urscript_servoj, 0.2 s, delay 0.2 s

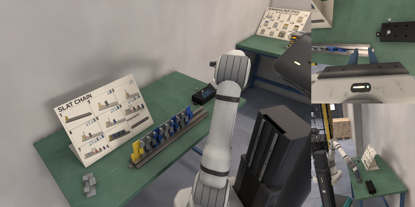R joints 125 22 96 37 66 -86, -150 -507 142, 43 -33 -84, -79 -60 -17, 30. Torso joints 382. Base. Camera 298 369 782, -15 -80 -58, -97 23 -6
servoj([2.1859, 0.3845, 1.6735, 0.6428, 1.1453, -1.5077])
rq_move(186)
set_torso([0.382])
set_base([0.000, 0.000, 0.0000])

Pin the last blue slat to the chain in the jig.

servoj([1.9875, 0.6481, 1.1075, 0.1898, 1.3553, -1.0312])
set_base([0.000, 0.000, 0.0004])
